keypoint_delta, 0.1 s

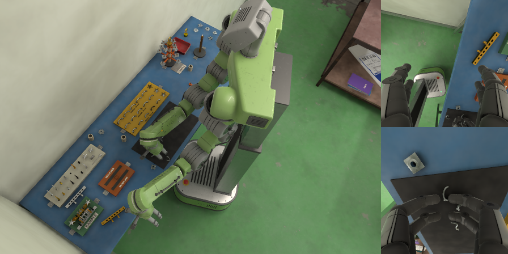R -53 1497 637, 12 98 15, -80 0 61, 14, tips 18 -15 130, 18 15 131, -18 15 131, -18 -15 130. L -90 1377 283, 0 100 0, -93 0 38, 126, tips 18 74 147, 18 -74 147, -18 -74 147, -18 74 147. Base. Camera 1505, 8 88 47, 100 -9 0

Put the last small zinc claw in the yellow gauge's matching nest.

R500504500494501504504501496t500505500i500496500m500496500r500504500 L500500500 B500500500
